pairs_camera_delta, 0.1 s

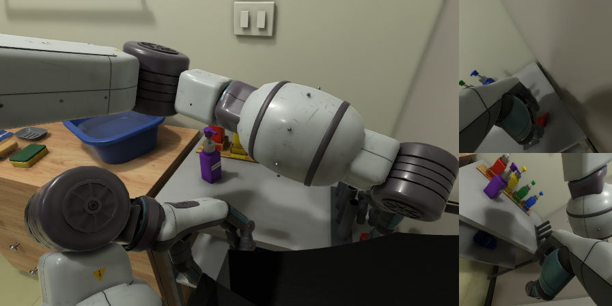R -12 186 428, 37 85 38, 68 -52 52, 50, tips 22 23 154, 30 93 155, 6 93 154. L 306 162 557, 2 83 56, -29 54 -79, 33, tips 21 -32 153, 30 -85 154, 6 -84 154. Base. Camera 1306, -2 -82 -57

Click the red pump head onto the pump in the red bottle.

R: position x=+0 y=+0 z=+0 grip=+1 thumb thumb_x=+0 thumb_y=+0 thumb_z=+0 index index_x=+0 index_y=-1 index_z=+0 middle middle_x=+0 middle_y=+0 middle_z=+0 | L: position x=+1 y=+8 z=+6 grip=-1 thumb thumb_x=+0 thumb_y=+0 thumb_z=+0 index index_x=+0 index_y=+0 index_z=+0 middle middle_x=+0 middle_y=+0 middle_z=+0 | base forward=+0 left=+0 turn_left=+0.0
